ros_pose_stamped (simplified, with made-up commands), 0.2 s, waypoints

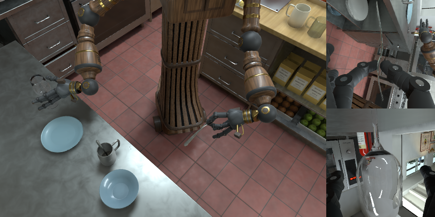R 257 -786 125, -31 -94 -18, 95 -31 0, 124, tips 0 -70 147, 23 98 133, 0 71 148, -23 94 136. L 590 -75 105, -29 -84 -47, -26 -40 88, 0, tips 0 8 144, 23 -77 145, 0 -8 146, -23 -78 145. Camera 1098 -412 1041, -55 13 -82, 22 98 1
right_pose: {position: {x: 0.2573, y: -0.7858, z: 0.1250}, orientation: {x: 0.620, y: 0.451, z: -0.520, w: 0.376}}
right_gripper: {position: 0.1239}
right_thumb: {thumb_x: 0.0000, thumb_y: -0.0703, thumb_z: 0.1467}
right_index: {index_x: 0.0230, index_y: 0.0978, index_z: 0.1334}
right_middle: {middle_x: 0.0000, middle_y: 0.0713, middle_z: 0.1477}
right_ring: {ring_x: -0.0230, ring_y: 0.0940, ring_z: 0.1364}
left_pose: {position: {x: 0.5904, y: -0.0745, z: 0.1053}, orientation: {x: 0.835, y: -0.192, z: -0.055, w: 0.513}}
left_gripper: {position: 0.0000}
left_thumb: {thumb_x: 0.0000, thumb_y: 0.0084, thumb_z: 0.1441}
left_index: {index_x: 0.0230, index_y: -0.0774, index_z: 0.1449}
left_middle: {middle_x: 0.0000, middle_y: -0.0079, middle_z: 0.1456}
left_ring: {ring_x: -0.0230, ring_y: -0.0776, ring_z: 0.1448}

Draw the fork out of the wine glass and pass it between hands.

right_pose: {position: {x: 0.2552, y: -0.7860, z: 0.1252}, orientation: {x: 0.621, y: 0.450, z: -0.520, w: 0.376}}
right_gripper: {position: 0.1261}
right_thumb: {thumb_x: 0.0000, thumb_y: -0.0747, thumb_z: 0.1454}
right_index: {index_x: 0.0230, index_y: 0.1029, index_z: 0.1286}
right_middle: {middle_x: 0.0000, middle_y: 0.0733, middle_z: 0.1470}
right_ring: {ring_x: -0.0230, ring_y: 0.1011, ring_z: 0.1306}
left_pose: {position: {x: 0.5904, y: -0.0749, z: 0.1056}, orientation: {x: 0.834, y: -0.192, z: -0.055, w: 0.514}}
left_thumb: {thumb_x: 0.0000, thumb_y: -0.0114, thumb_z: 0.1334}
left_index: {index_x: 0.0230, index_y: -0.0775, index_z: 0.1448}
left_middle: {middle_x: 0.0000, middle_y: 0.0247, middle_z: 0.1244}
left_ring: {ring_x: -0.0230, ring_y: -0.0777, ring_z: 0.1448}
